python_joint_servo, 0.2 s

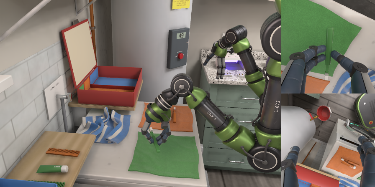R joints -7 7 141 -23 -100 -157, 483 -214 193, 21 1 -98, -87 47 -18, 126, tips 0 -75 146, 12 74 147, -12 74 147. L joints 21 -9 139 -18 -90 -156, 385 372 90, 6 1 -100, 63 78 4, 9, tips 0 14 145, 12 -13 146, -12 -12 146. Torso joints 605. Base. Camera -85 963 628, 62 -67 -42, -73 -68 1
right.servo_j([-0.124, 0.117, 2.464, -0.393, -1.749, -2.734])
right.gripper.move(0.126)
right.move_thumb(0.000, -0.075, 0.146)
right.move_index(0.012, 0.074, 0.147)
right.move_middle(-0.012, 0.074, 0.147)
left.servo_j([0.368, -0.165, 2.427, -0.313, -1.579, -2.723])
left.gripper.move(0.009)
left.move_thumb(0.000, 0.014, 0.145)
left.move_index(0.012, -0.013, 0.146)
left.move_middle(-0.012, -0.012, 0.146)
torso.move(0.605)
base.move(0.000, 0.000, 0.000)

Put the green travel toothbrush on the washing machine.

left.servo_j([0.317, -0.252, 2.476, -0.279, -1.558, -2.771])
left.gripper.move(0.000)
left.move_thumb(0.000, 0.004, 0.141)
left.move_index(0.012, -0.004, 0.143)
left.move_middle(-0.012, -0.004, 0.143)
